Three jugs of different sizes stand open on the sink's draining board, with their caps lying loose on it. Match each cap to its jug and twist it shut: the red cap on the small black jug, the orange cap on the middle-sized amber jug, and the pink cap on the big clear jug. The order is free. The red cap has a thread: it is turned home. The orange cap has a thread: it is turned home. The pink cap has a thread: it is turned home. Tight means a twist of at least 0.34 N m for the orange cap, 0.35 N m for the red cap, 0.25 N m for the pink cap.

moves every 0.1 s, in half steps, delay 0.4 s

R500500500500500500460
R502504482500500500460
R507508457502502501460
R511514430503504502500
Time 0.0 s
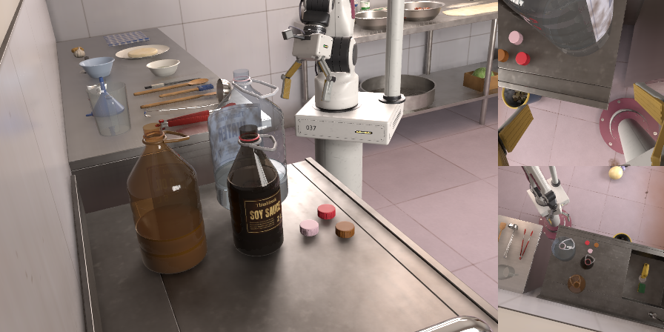C526 R529617589478590464434513574144

R512516417502506504500
R515518409501506506460
R515520406500506507466
R517522403499508509500
R515526399498508511500
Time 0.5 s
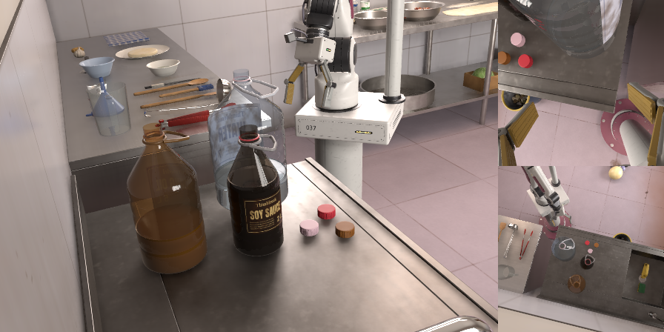C526 R530618582476591465435512575119

R515528395497510512500
R511532390496510514500
R506536384493512517500
R500540377493512522500
R493544375492512523500
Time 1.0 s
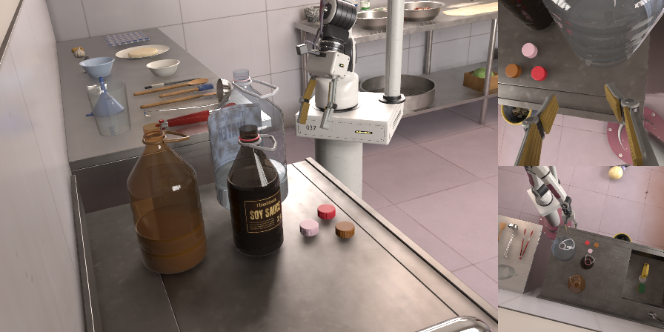C526 R533623562469589468439507579072

R485544375489512524500
R477546376488512525500
R470548379486512529500
R464554382483512532500
R459558386479510534500
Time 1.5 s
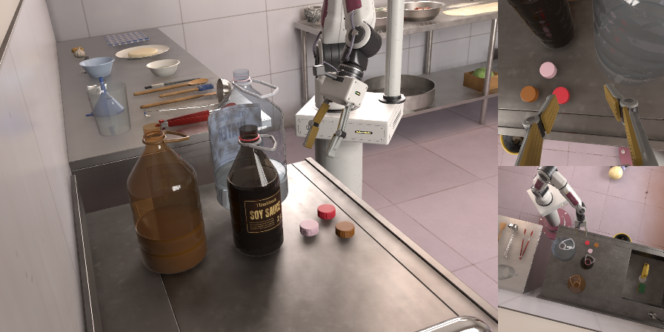C526 R533631537454583468445502584072

R462562402479510534500
R470564427479510534500
R481552456484510528500
R489532481
hold
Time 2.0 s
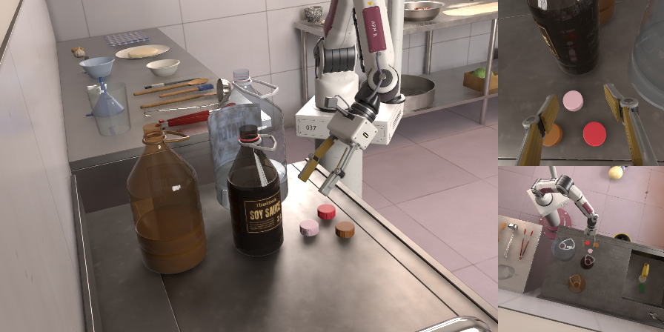C526 R526642511435568466453499588072

hold
hold
hold
R500504500
R498524499
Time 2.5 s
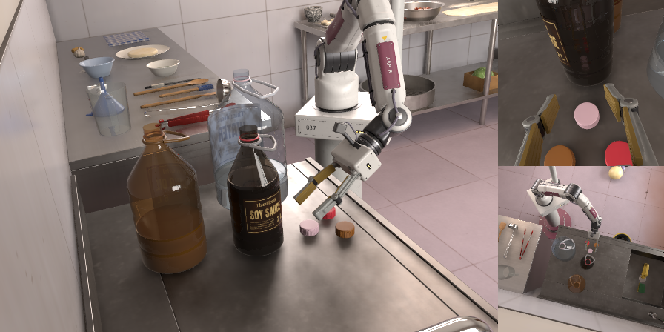C526 R523650504424554464457500591072

R498546499
R497558501
R497556501
R499544502
R500532500
hold
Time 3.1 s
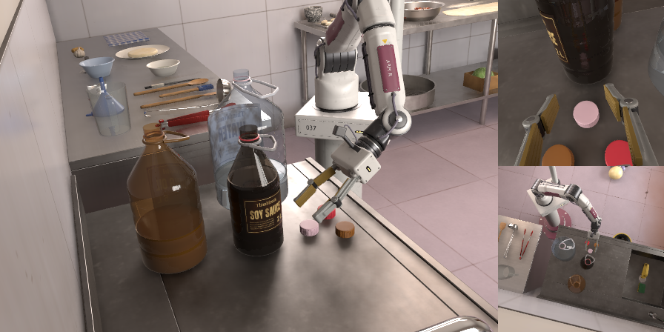C526 R523654504424555464457500590072

hold
hold
R500500500500500500460
R500500500500500500460
R500500500500500500460
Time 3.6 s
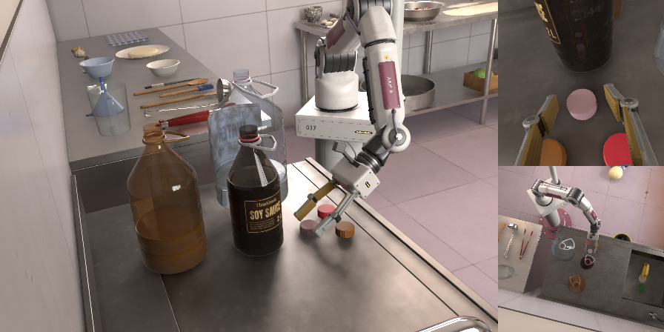C526 R523663504424554464457500590072

hold
R500500500500500500468
hold
hold
hold
hold
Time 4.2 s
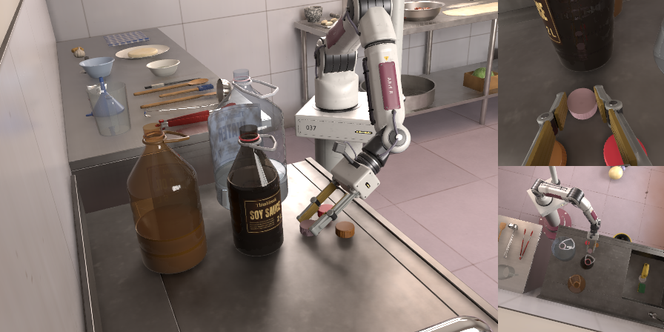C526 R523663504424554464457500590042

hold
R500470500503492499500
R502438501506482499500
R506400502507470497500
R509382501507464497500
R511370502507460497500
R511368505507458497500
R510368507504456498500
R507370507502456497500
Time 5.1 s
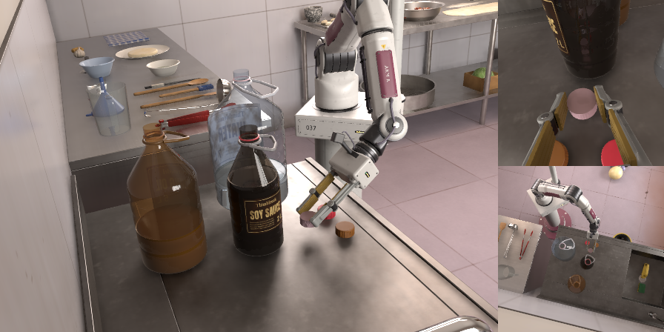C526 R523655504428556459450498586042

R502374508501454498500
R495376511501454498500
R488382514501454498500
R483386518500454500500
R475392519500454500500
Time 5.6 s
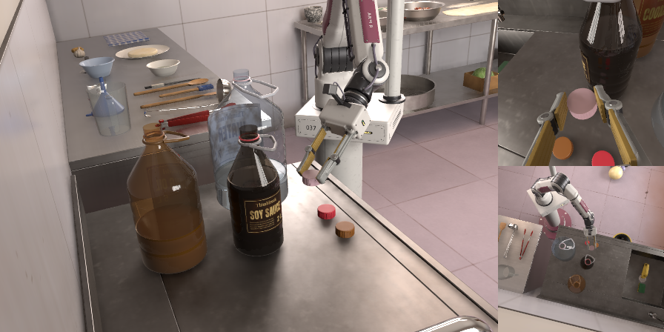C526 R525627505444559441426497567042

R469396525500454500500
R462400528500454500500
R457406532500456500500
R452416535499458502500
R447424539502460501500
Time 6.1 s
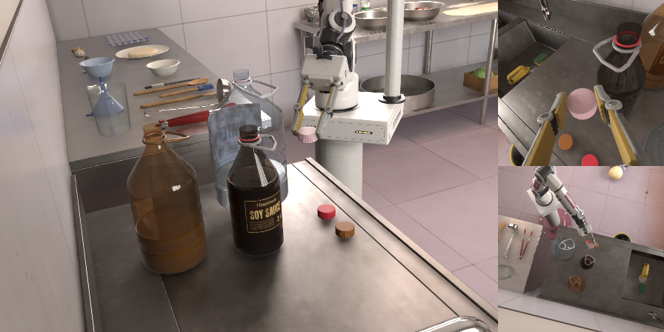C526 R523602508467559426408497538042

R444430544500462500500
R441436549502462501500
R438442553500462500500
R436448556500462500500
R434454559499462497500
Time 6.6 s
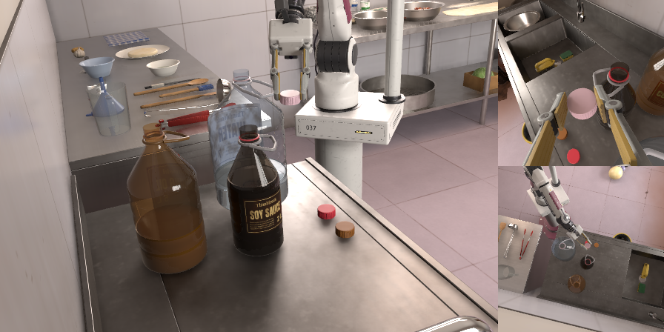C526 R514583515492559420400496507042

R431460564499462497500
R428466568499460497500
R428470572498460496500
R426478578496458495500
R424488581496456495500
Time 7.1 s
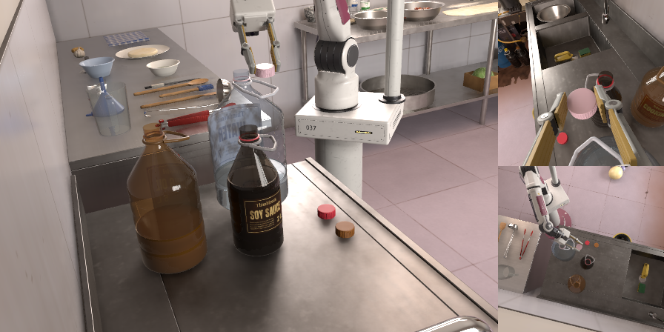C526 R501570526514559421402496480042

R427500584496454495500
R430512583497454493500
R436524585497452493500
R440536583497454493500
R452542576498456496500
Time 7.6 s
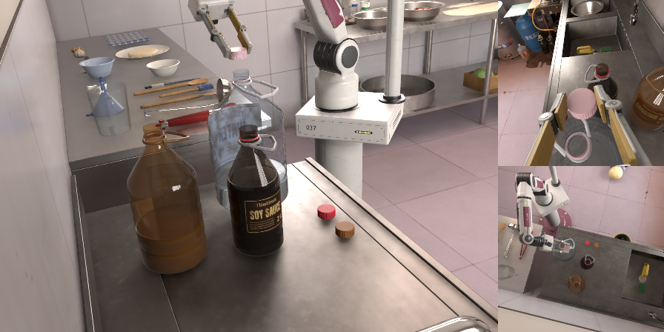C526 R485564542538558428412498452042

R462544564501462496500
R477532542501474498500
hold
hold
hold
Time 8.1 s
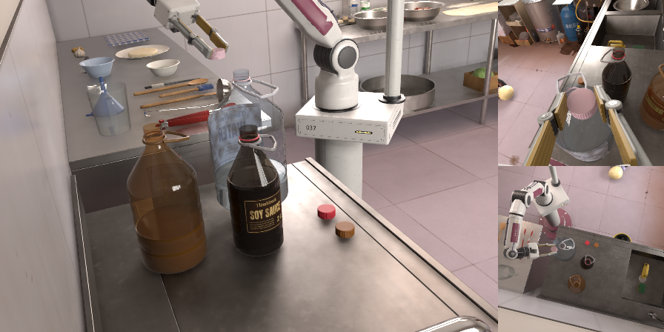C526 R472569560562554443433499426042

hold
hold
hold
R501500498
hold
hold
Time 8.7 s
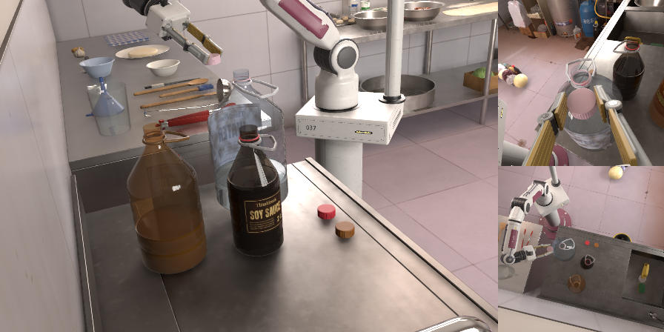C526 R469573565568554451441500419042

R523504484498494496500
R545506465494488491500
R564508451493482486500
R567508451493482486500
R561508456492484487500
R549508463492488490500
R535506473496490492500
R525504481497492493500
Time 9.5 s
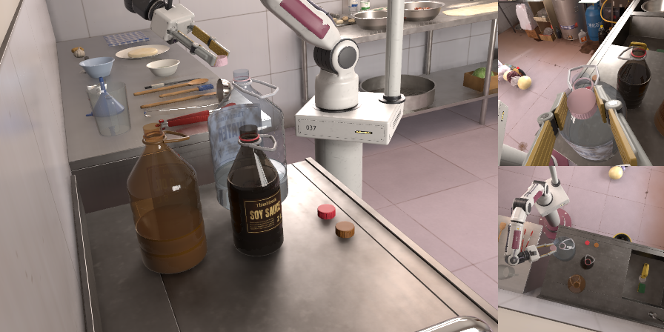C526 R475573561573550453446500416042

R515504488
R509506494
R507508497
R508508498
R506506494
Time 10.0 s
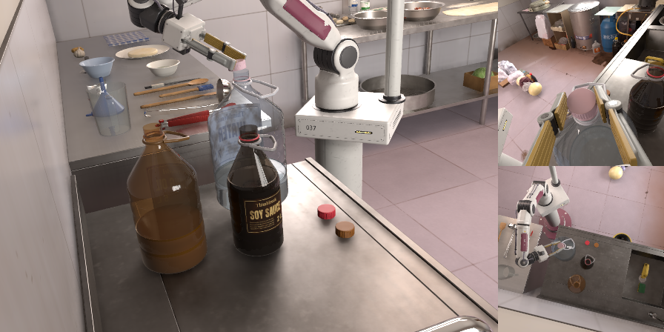C526 R485575553580543459454500411042

R503504492
R502504494504500505500
R503506495505500511500
R504506498506500516500
R504506498506500516500
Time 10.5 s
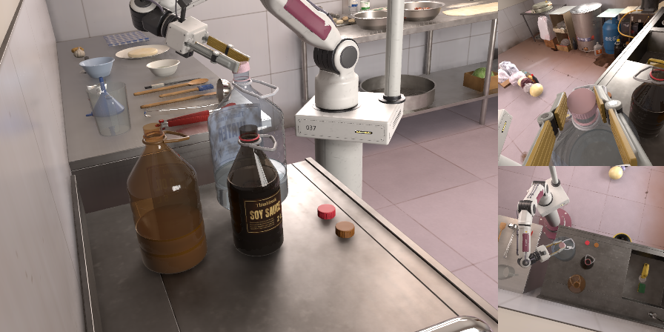C526 R486576552581542459455500411042

R502504497506500513500
R501504498505500511500
R501502498
R501502498501502506500
hold
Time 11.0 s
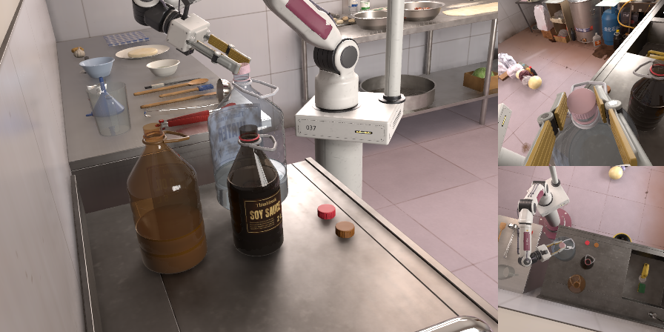C526 R487577552578549461455500411042

hold
R500500500500500500500
R500502500
R500506500
R500512500500502500500
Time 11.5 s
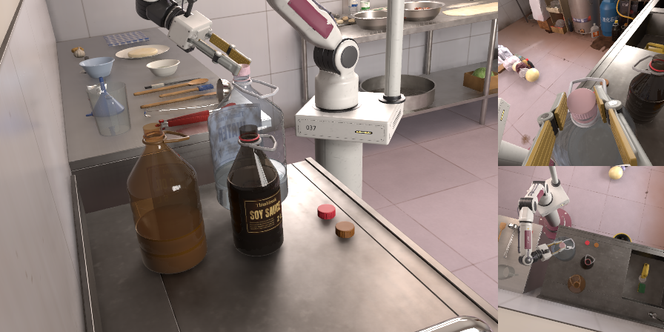C526 R487577552575554462455500411042

R500512500500516500500
R500510500500530500500
R502508501500542500500
R502508501500546500500
R502508501502548501500
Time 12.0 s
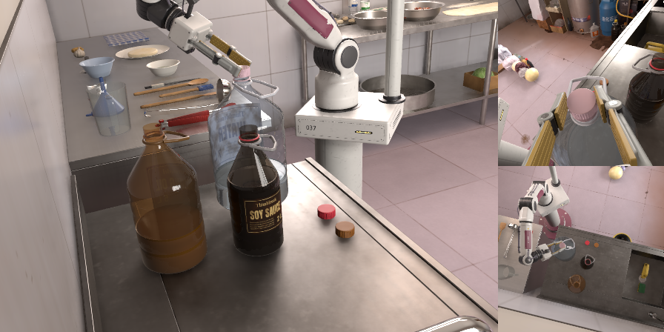C526 R487579552575554461454500411042

R502508501502548501500
R502508501502548501500
R502508501502548501500
R502508501502548501500
R502508501502548501500
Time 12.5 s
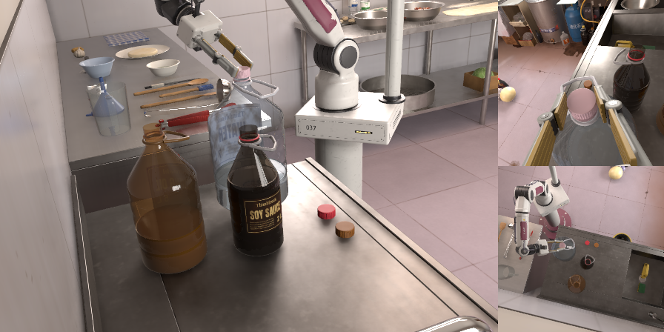C526 R487579552560553440429500429042

R503508502502548501500
R503508502503548499500
R503508502503546499500
R503508502503546499500
R503508502503546499500
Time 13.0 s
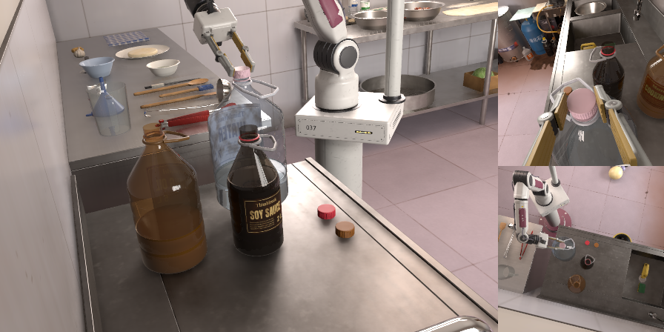C526 R488579552535553423409500458042

R503508502503548499500
R503508502503548499500
R504508501503548499500
R504508501503548499500
R504508501503546499500
